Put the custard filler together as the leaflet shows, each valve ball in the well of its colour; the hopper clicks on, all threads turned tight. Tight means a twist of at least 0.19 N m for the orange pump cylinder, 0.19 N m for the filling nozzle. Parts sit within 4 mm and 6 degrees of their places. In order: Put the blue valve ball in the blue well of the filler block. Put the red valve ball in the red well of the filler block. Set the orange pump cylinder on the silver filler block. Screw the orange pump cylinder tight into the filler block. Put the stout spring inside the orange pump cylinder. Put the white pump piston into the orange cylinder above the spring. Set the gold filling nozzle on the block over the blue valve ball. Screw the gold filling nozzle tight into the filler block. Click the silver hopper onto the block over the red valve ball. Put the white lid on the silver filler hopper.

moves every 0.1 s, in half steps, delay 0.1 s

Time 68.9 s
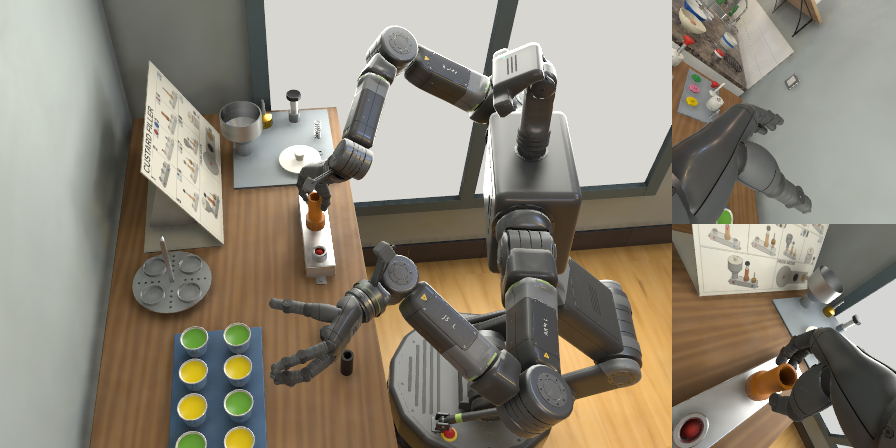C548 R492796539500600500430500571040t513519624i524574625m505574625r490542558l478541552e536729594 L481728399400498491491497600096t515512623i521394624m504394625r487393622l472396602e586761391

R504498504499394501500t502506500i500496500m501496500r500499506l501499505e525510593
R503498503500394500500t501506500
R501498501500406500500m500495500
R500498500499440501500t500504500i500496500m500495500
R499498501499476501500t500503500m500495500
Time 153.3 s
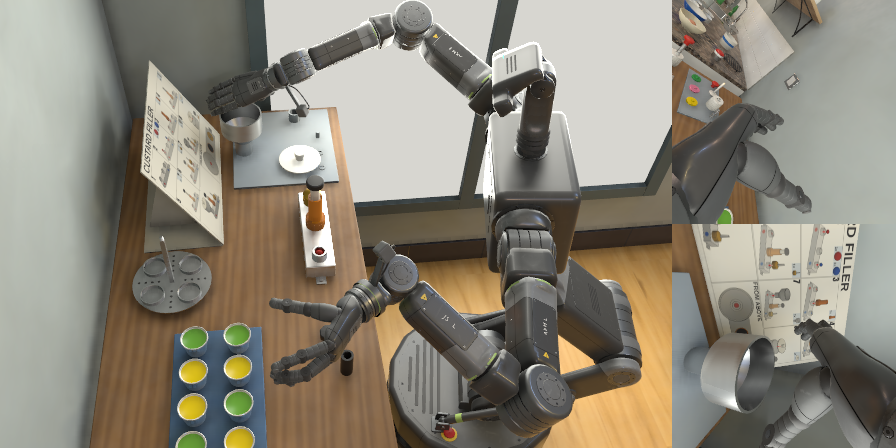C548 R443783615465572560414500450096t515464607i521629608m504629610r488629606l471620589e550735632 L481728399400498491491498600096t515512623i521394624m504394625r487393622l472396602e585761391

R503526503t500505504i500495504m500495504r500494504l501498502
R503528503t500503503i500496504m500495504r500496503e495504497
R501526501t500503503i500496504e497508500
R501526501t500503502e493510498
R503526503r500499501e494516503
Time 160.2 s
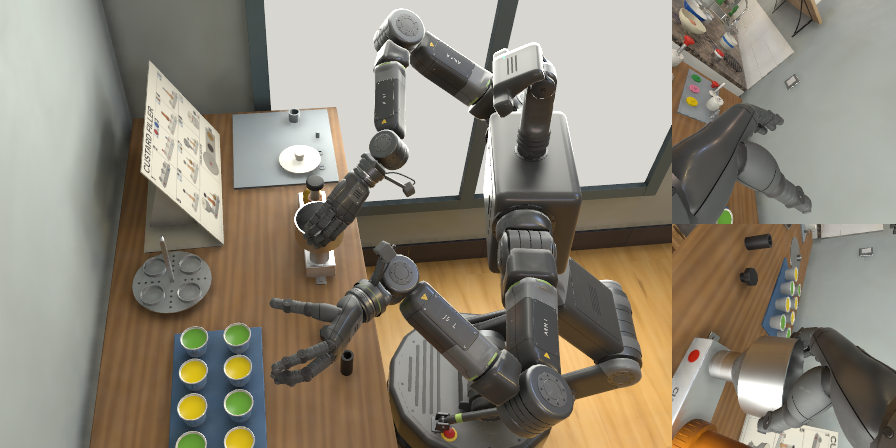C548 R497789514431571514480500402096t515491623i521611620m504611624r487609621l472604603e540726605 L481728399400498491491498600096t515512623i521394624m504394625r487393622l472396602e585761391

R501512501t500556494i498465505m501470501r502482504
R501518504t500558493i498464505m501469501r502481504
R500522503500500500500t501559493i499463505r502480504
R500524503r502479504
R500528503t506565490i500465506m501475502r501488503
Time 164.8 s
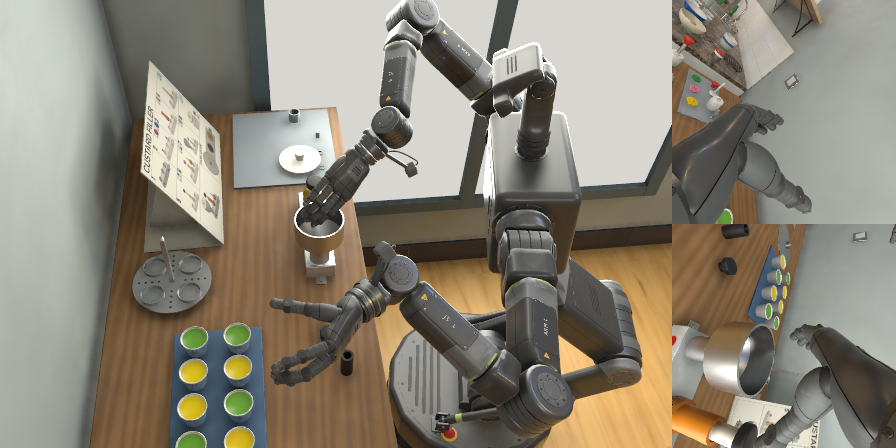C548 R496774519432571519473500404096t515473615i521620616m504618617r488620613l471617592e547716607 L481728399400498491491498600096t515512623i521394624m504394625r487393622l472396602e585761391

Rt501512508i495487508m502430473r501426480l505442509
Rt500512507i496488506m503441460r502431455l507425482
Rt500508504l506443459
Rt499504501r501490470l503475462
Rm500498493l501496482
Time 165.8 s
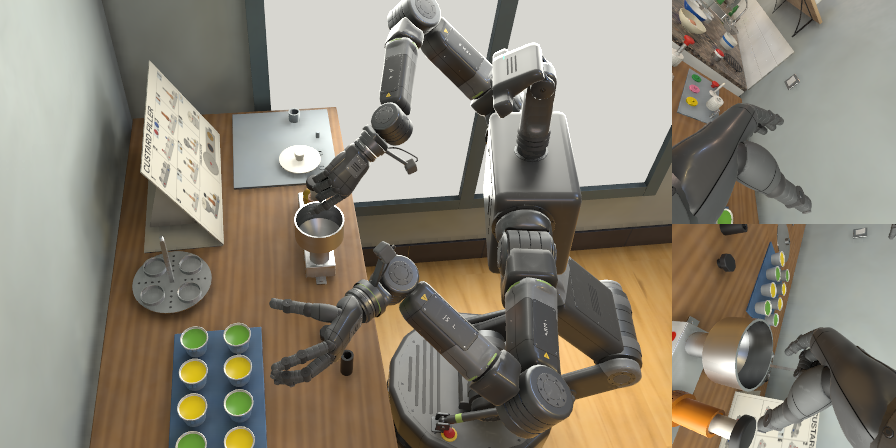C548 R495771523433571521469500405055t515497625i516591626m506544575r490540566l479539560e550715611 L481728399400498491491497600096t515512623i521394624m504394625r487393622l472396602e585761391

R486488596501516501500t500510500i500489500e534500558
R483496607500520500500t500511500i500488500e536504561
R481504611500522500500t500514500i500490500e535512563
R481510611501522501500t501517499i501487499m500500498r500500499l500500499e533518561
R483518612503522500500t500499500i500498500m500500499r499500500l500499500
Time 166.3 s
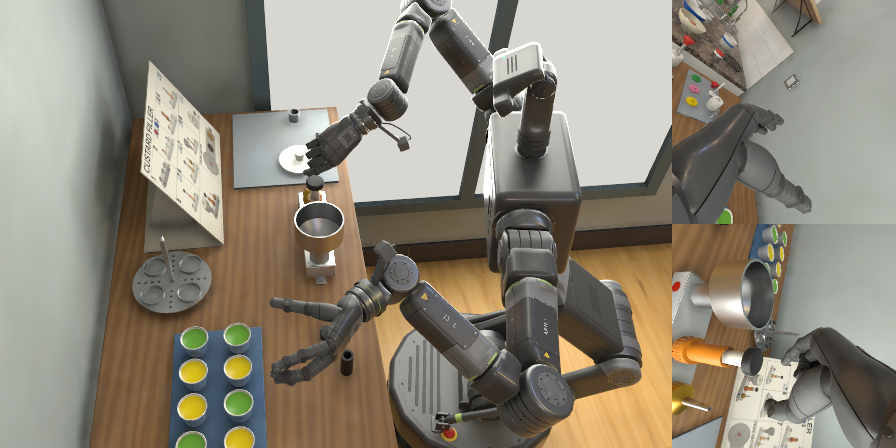C548 R491771549436570532455499411027t515517624i516574625m506544574r490540566l479539559e558718627 L481727399400498491491498600096t515512623i521394624m504394625r487393622l472396602e585761391

R481520611501524501500t499500500r500500501l500500501
R483526610501526501500t499499500m500500501r500500501l500500501
R481530608501526501500i499501500e527528545
R483536607503524500500e526530541
R482540605501524501500e525532540
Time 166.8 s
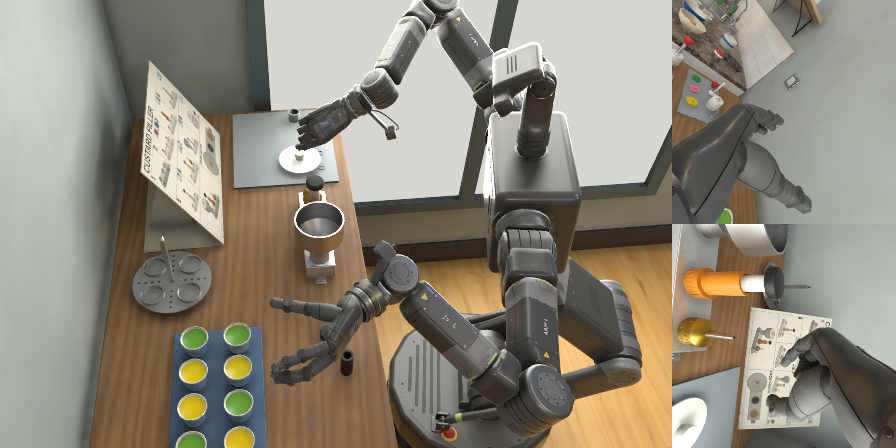C548 R486778576444569545437500422026t515518624i515575625m506544574r490540566l479539560e565725640 L481727399400498491491498600096t515512623i521394624m504394625r487393622l472396602e585761391

R483548601501524501500
R483554595501522501500
R485560586501520501500
R489564574500518500500
R491562556500514500500e499552520
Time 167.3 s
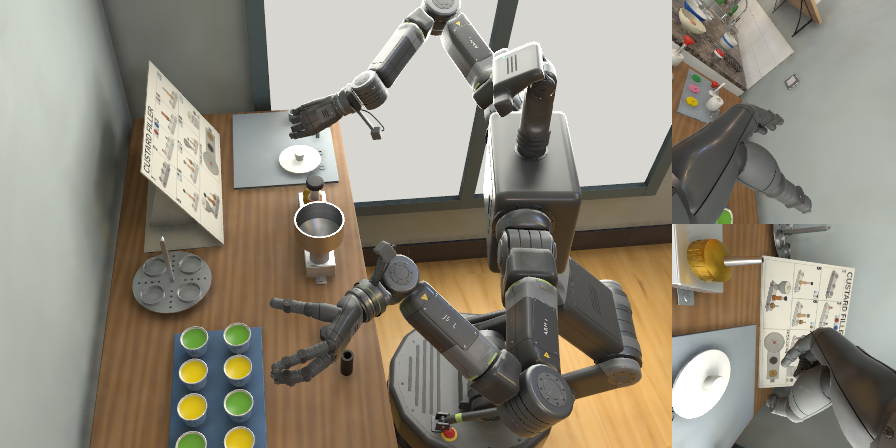C548 R482790597452569554425500434026t515518624i515575625m506544574r490540566l479539560e569734647 L481727399400498491491498600096t515512623i521394624m504394625r487393622l472396602e585761391

R495560539501512501500e492548512
R497554524501510501500e488542508
R498544513e489528502
R500530506500504500500e489512497
Re493508498
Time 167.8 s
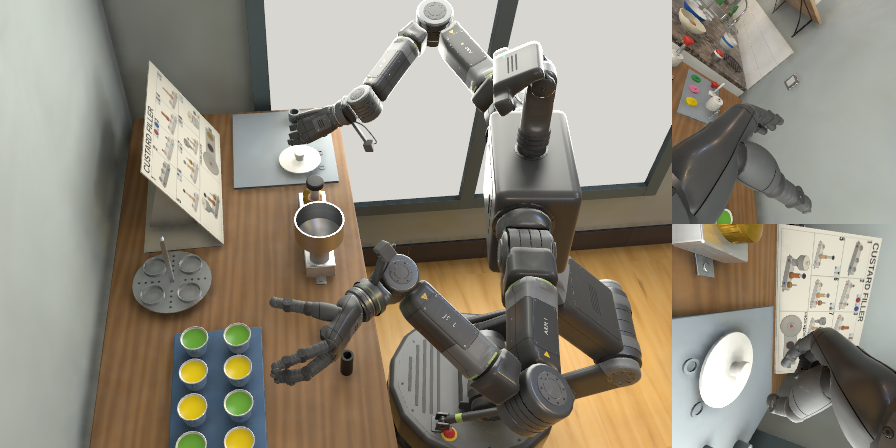C548 R481805605457568559420500440026t515518624i515575625m506544574r490540566l479539560e567745650 L481728399400498491491498600096t515512623i521394624m504394625r487393622l472396602e586761391

hold
hold
hold
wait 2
R500518500
R500538500
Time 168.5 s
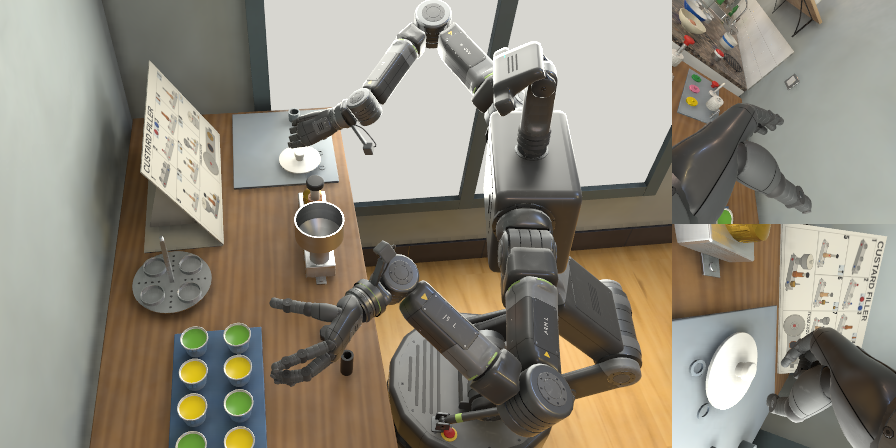C548 R481805604457568559420500441026t515518624i515575625m506544574r490540566l479539560e566745650 L481728399400498491491498600096t515512623i521394624m504394625r487393622l472396602e586761391

R501552501
R501548501t500502500i500497500e486518496
R501540501t500505500i500495500
R500530500i500495500
Rt500504500i500495500
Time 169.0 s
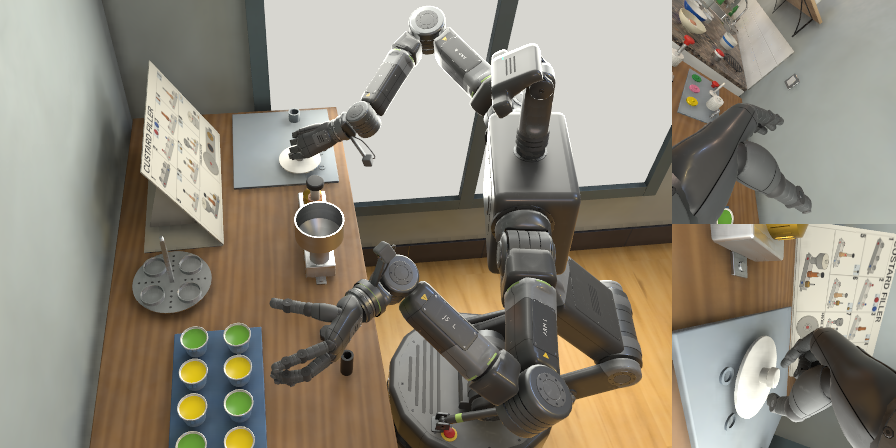C548 R481816604457568559420500441022t515521624i515572625m506544574r490540566l479539560e563751649 L481728399400498491491497600096t515512623i521394624m504394625r487393622l472396602e585762391

R503506500t500504500i500495500
Ri500495500
Rt500504500i500494500
Rt500504500i500494500
Rt500501500i500498499
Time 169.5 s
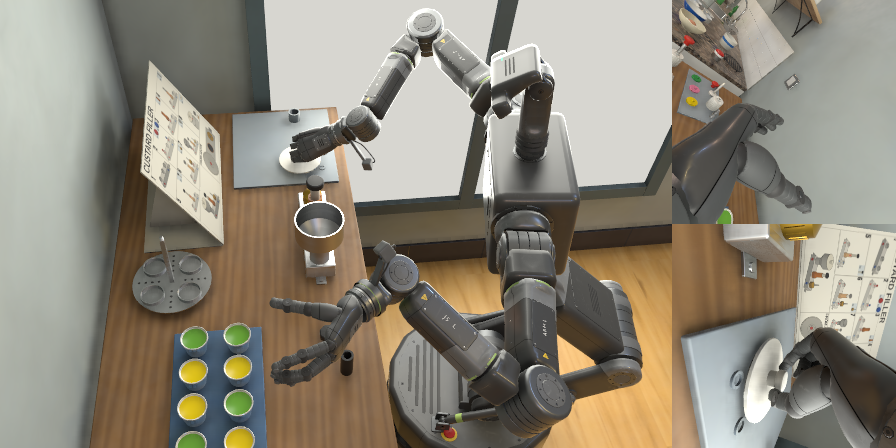C548 R481818604457568559420500441014t515525624i515566626m506544574r490540566l479539560e563751649 L481727399400498491491498600096t515512623i521394624m504394625r487393622l472396602e585762391

Rt501507498i501492497m500500499r500500498l500500499
Rt501514496i502487495m500500497r500500497l501500497
Rt502518495i503483495
Rm500500497r500500497
R501494501m500500497r500500497l501500497
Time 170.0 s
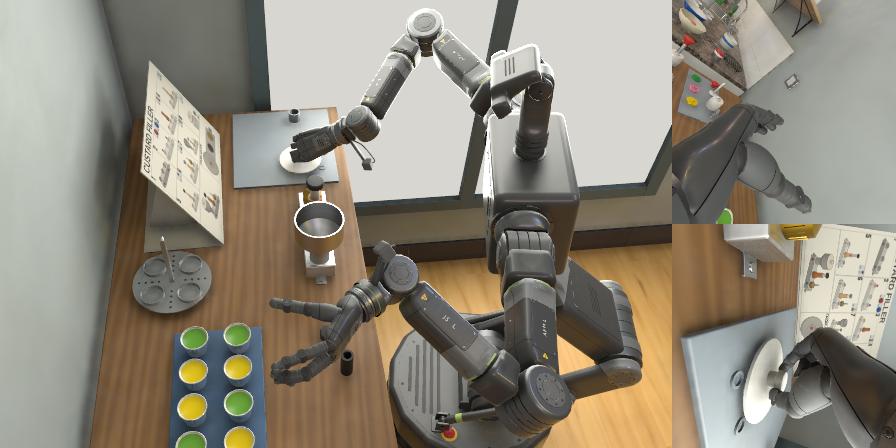C548 R481818604457568559420500441012t515527624i515564625m507544572r490540564l479539557e563751649 L481728399400498491491498600096t515512623i521394624m504394625r487393622l472396602e585762391

R501478501m500500497
R501458501500498500500m500500497r500500497
R503434495500494500500m500500497r500500497l500500498
R506420486500490500500
R509408474500486500500m500500497r500501497l500500498e523454501
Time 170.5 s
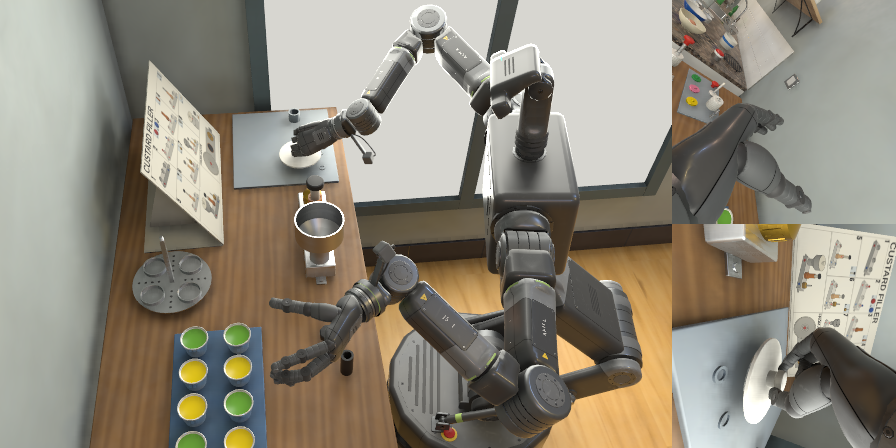C548 R481809603455568558421500439012t515527624i516564625m507544567r490540560l479539554e566746650 L481728399400498491491498600096t515512623i521394624m504394625r487393622l472396602e585762391

R509400462500484500500e517446492
R511400447500482500500m500500497l500501498e511442485
R513406437500482500500e504448480
R514412429500482500500m500501498r499501499e497452476
R514418423500482500500e493450471
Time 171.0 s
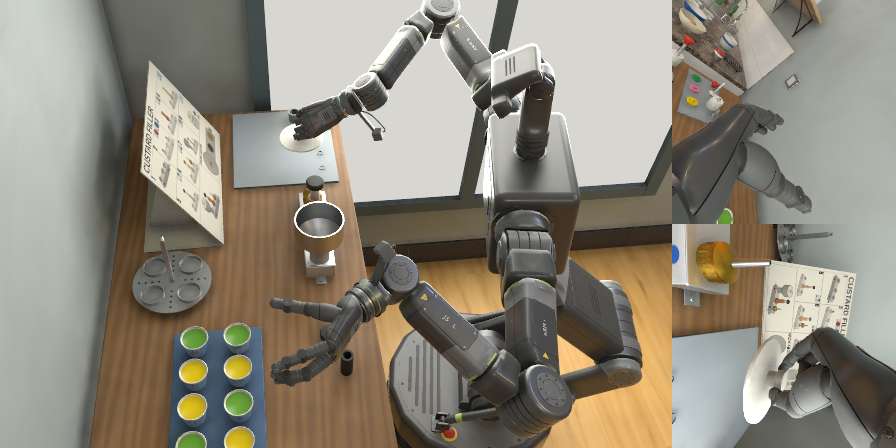C548 R483788593448568552430500429012t515527624i516564625m507544564r491541557l479540552e569736648 L481728399400498491491498600096t515512623i521394624m504394625r487393622l472396602e585762391

R516426419500480500500r499501499l500501499e491450465
R516430416499480501500e488452463
R518436412499480501500e485456460
R518440406500478500500r500502499l500501500e481458455
R518450403500478500500e480460451
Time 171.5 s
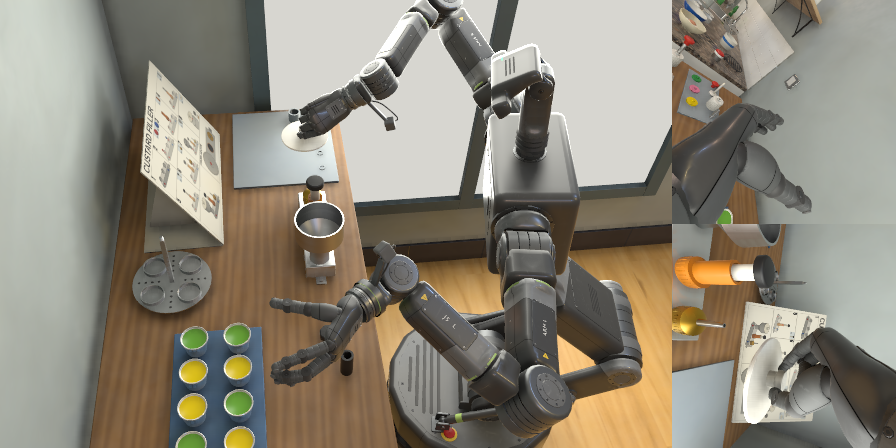C548 R487769569439568541444500417013t515527624i516564625m507545563r490542556l478541551e565722637 L481727399400498491491498600096t515512623i521394624m504394625r487393622l472396602e585762391

R518454403500478500500e477464448
R518460400500480500500e476466446
R518466398500480500500e473468440
R520476393499480501500e471474435
R521486395499480501500e470480433
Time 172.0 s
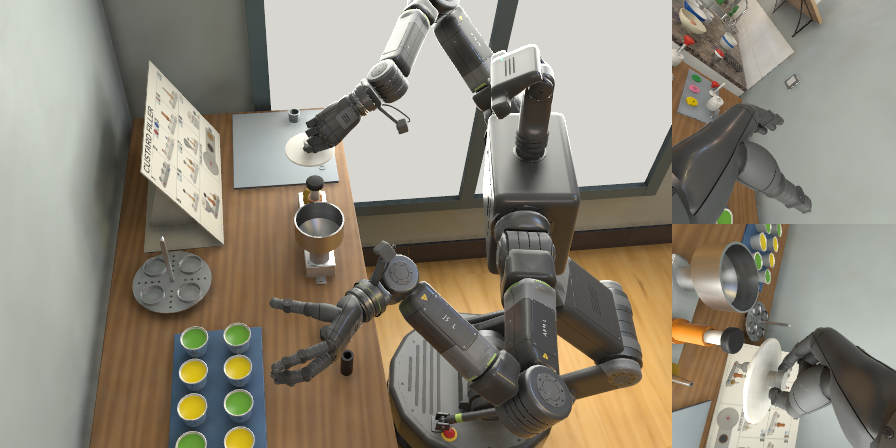C548 R491759544433568530459501409013t515527624i516564625m507545563r490543555l478542551e559714623 L481727399400498491491498600096t515512623i521394624m504394625r487393622l472396602e585762391

R520500396499482499500e465486432
R517512402499482499500e465492432
R516532416500484500500
R514546431499486501500
R510552454499488501500
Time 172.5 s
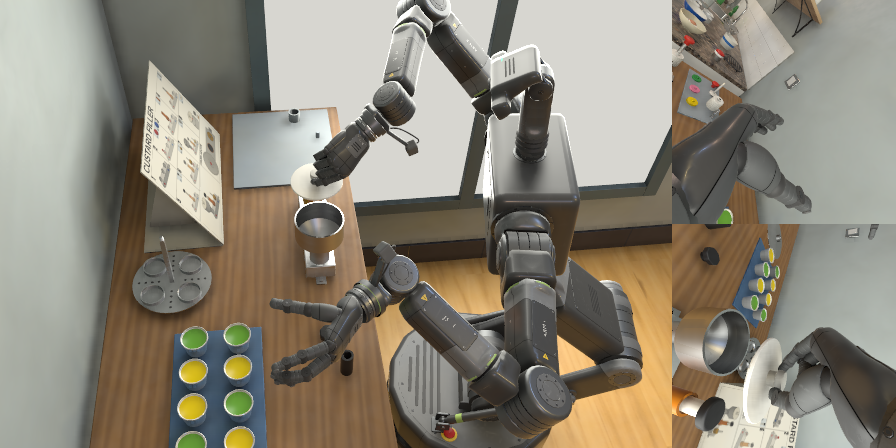C548 R495761521430568521472501404013t516527624i516564625m507545563r490543555l478542551e553712609 L481728399400498491491497600096t515512623i521394624m504394625r487393622l472396602e585762391

R507552472499490501500
R503546489500494500500
R503538497500496500500
R503522500
hold
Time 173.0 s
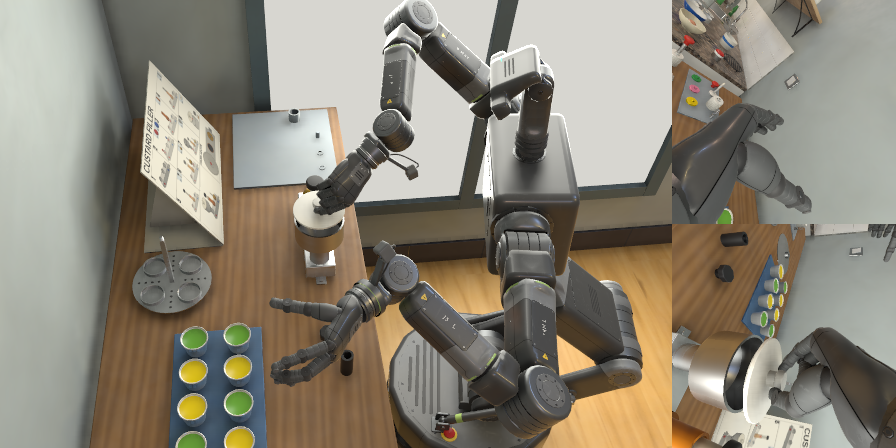C548 R496774513429568516479500402013t516527624i516564625m507545563r490543555l478542551e545718605 L481727399400498491491498600096t515512623i521394624m504394625r487393622l472396602e585762391

hold
R503498503
hold
R501502501499500501500
R501508501496500501500e497502500
R503516503
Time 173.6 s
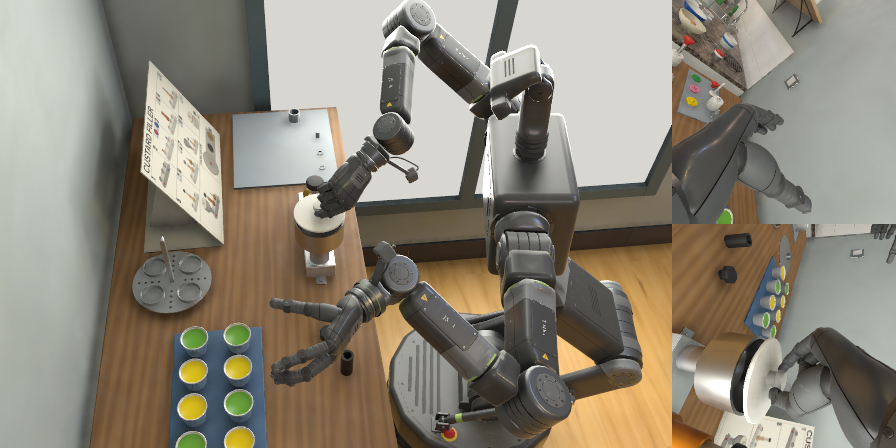C548 R496775513428568515479500402013t516527624i516564625m507545563r490543555l478542551e545719605 L481727399400498491491498600096t515512623i521394624m504394625r487393622l472396602e585762391

R503522503
R503522503
hold
hold
hold
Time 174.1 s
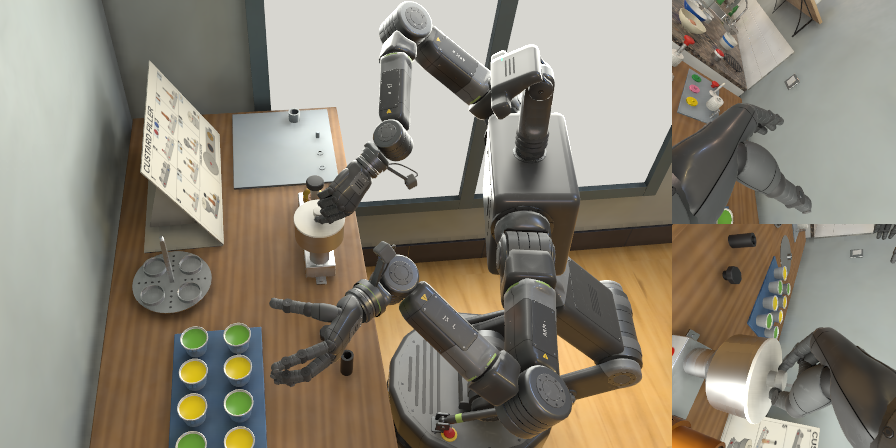C548 R496779513428568514479498402013t515527624i516564625m507545563r490543555l478542551e544721605 L481728399400498491491498600096t515512623i521394624m504394625r487393622l472396602e585761391

R501500501500498500500t501508498i501492498
Rt499500500i500499500
R500500503t500499500i500501500
Rt500499500i500502500
Rt500498500i500502500
Rt500497500i500502500
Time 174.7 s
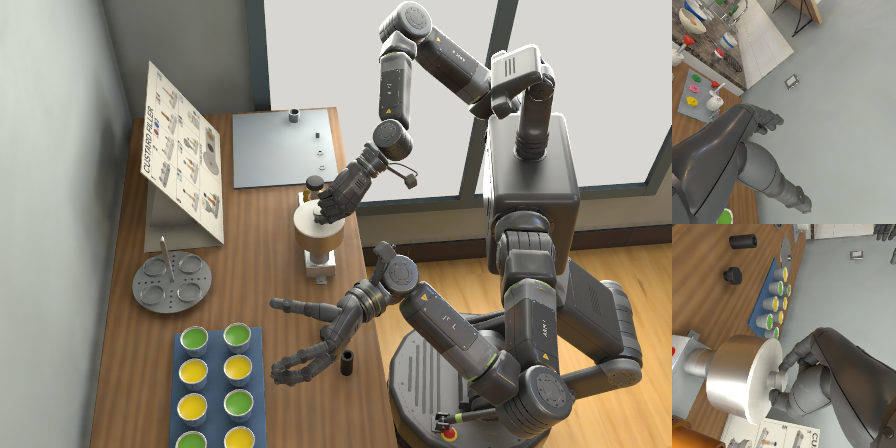C548 R496779513428568514480499402016t514524624i515566626m507545563r490543555l478542551e544721605 L481728399400498491491498600096t515512623i521394624m504394625r487393622l472396602e585761391

R501496501499502501500t501492500i500509500m500499504r500498504l500499503
R501494501t501498500i500503500m500499506
R503476500t501494500i500507500r500498507l501498506
R504456504t500491500i500509500m500500506r500500504l501499503
R506440522t500485500i500515500m500500505r500500503
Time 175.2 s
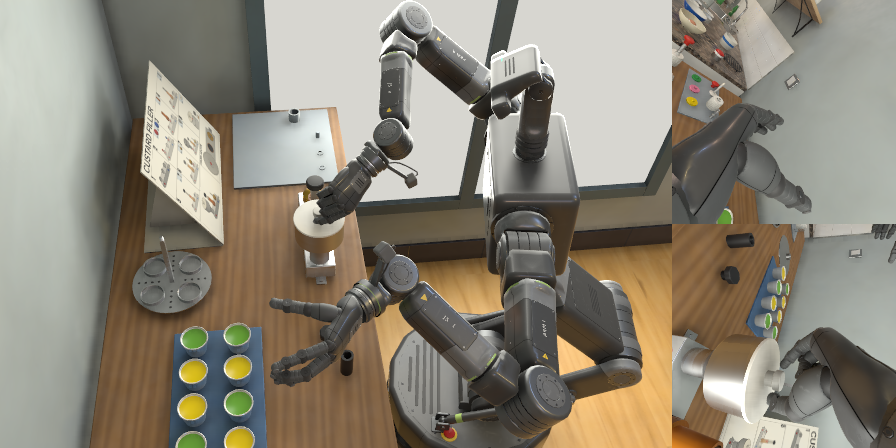C548 R496775513428568514479498402028t515517624i515575626m507544569r490541562l478540556e545719605 L481728399400498491491498600096t515512623i521394624m504394625r487393622l472396602e585761391

R512436540t500483500i500518499m499500505r500500502l500500502
R518438565t500482500i500518499r500500502e552472558
R521444578t500482499i500518499r500500502e558478571
R521454583t500487498i500514498r500500502l500500501e558490574
R520462579l501500501e554498570
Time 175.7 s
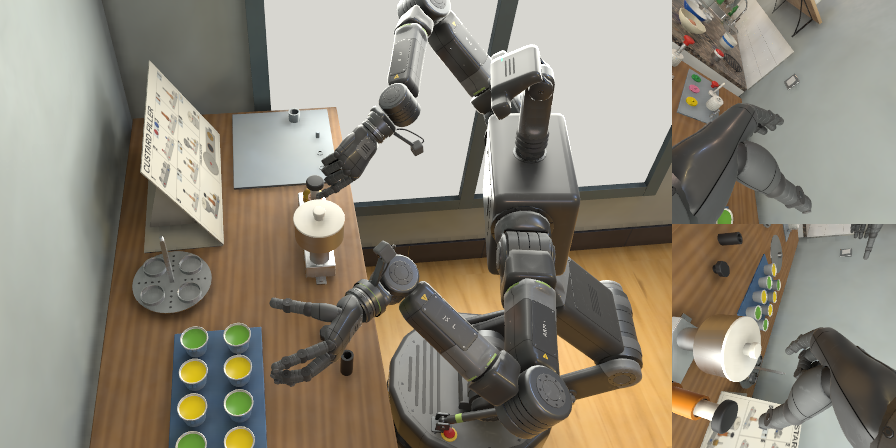C548 R500762528428568513480498402068t515490624i515604624m506544574r490541565l478540558e557714620 L481727399400498491491498600096t515512623i521394624m504394625r487393622l472396602e585761391

R519470572t500497499r500499501
R516476563i500503499r500499501
R513486553l500499501
R510492542
R507496526
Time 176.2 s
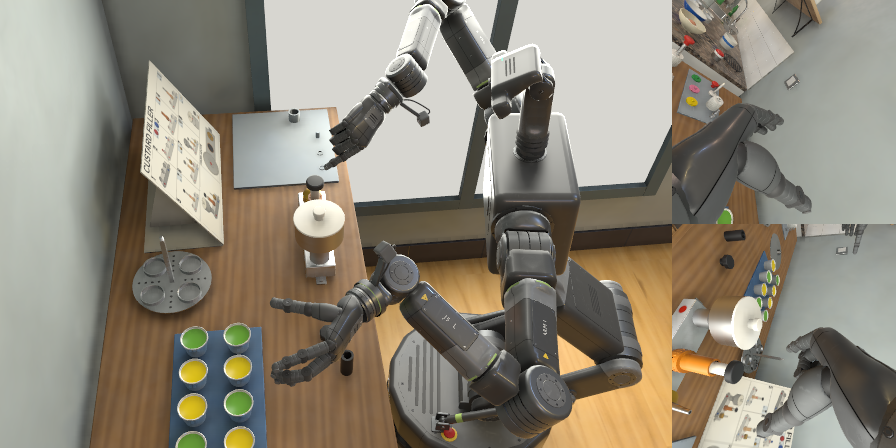C548 R503757542428568513480498402071t515487623i515604624m506544574r490540566l479539559e567717633 L482727399400498491491498600096t515512623i521394624m504394625r487393622l472396602e585762391

hold
hold
hold
hold
hold
R500498506
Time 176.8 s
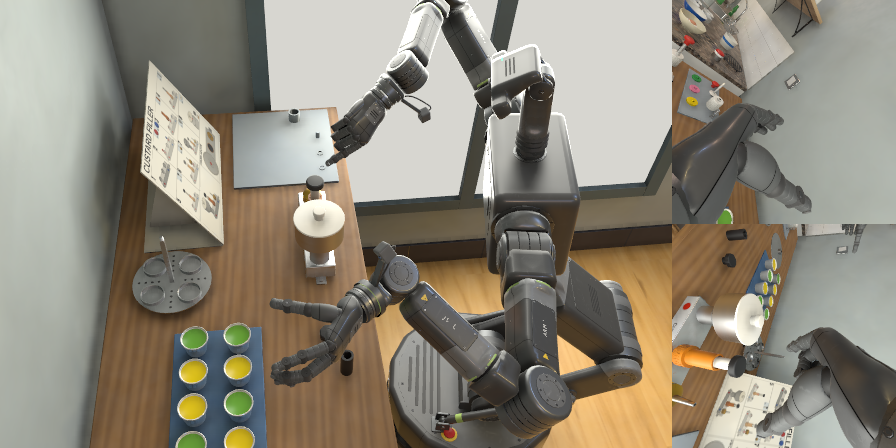C548 R504757543428568514479498402072t515487623i515604624m506544574r490540566l478539560e567717634 L481728399400498491491497600096t515512623i521394624m504394625r487393622l472396602e585762391

hold
hold
hold
hold
hold
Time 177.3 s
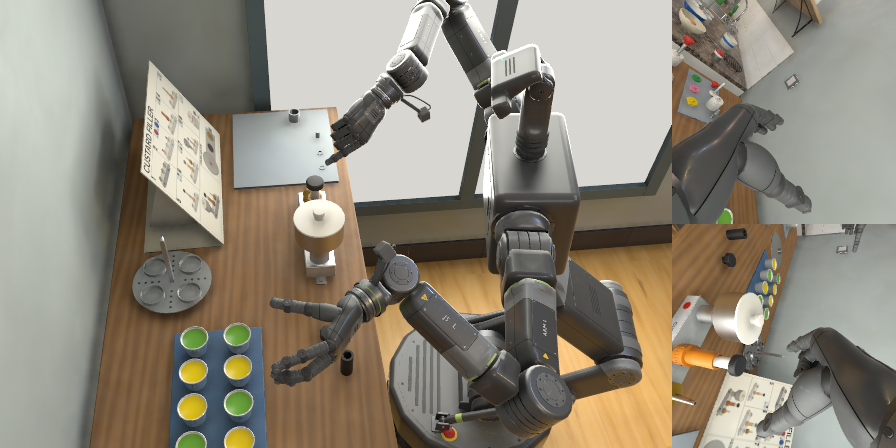C548 R504757544428568514479498402072t515487623i515604624m506544574r490540566l478539560e568717635 L481727399400498491491498600096t515512623i521394624m504394625r487393622l472396602e585762391

hold
hold
hold
hold
hold
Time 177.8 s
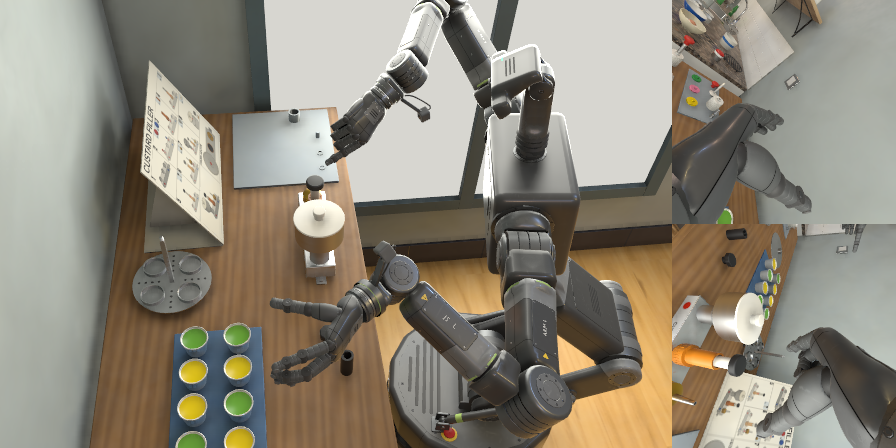C548 R504757544428568514479498402072t515487623i515604624m506544574r490540566l478539560e568717635 L481727399400498491491498600096t515512623i521394624m504394625r487393622l472396602e585762391

done
